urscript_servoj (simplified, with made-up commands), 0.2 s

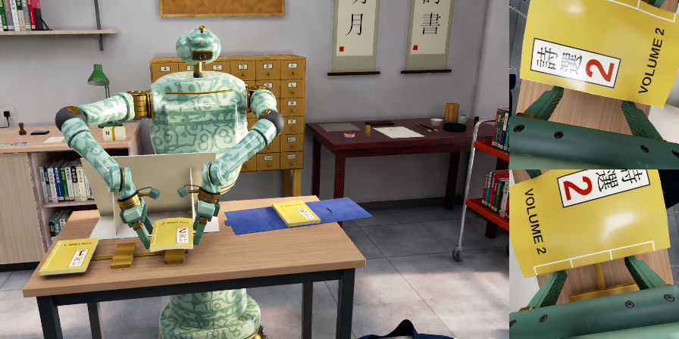R joints 100 44 -124 89 -81 52 -68, 506 -219 62, 3 35 -94, 100 -8 0, 91. L joints 92 -1 -116 61 -83 59 -57, 518 -74 63, -3 -33 -94, -100 8 1, 91. Torso joints 351. Base. Camera 1782 -158 672, -93 20 -30, 22 98 -1
right: servoj([1.7375, 0.7599, -2.1680, 1.5528, -1.4100, 0.9034, -1.1787])
right: rq_move(44)
left: servoj([1.6035, -0.0146, -2.0169, 1.0578, -1.4415, 1.0305, -0.9994])
left: rq_move(44)
set_torso([0.351])
set_base([0.000, 0.000, 0.0000])

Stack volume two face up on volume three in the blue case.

right: servoj([1.7349, 0.7588, -2.1638, 1.5527, -1.4046, 0.9032, -1.1839])
left: servoj([1.6018, -0.0136, -2.0127, 1.0595, -1.4391, 1.0253, -0.9971])
set_base([0.000, 0.001, 0.0054])
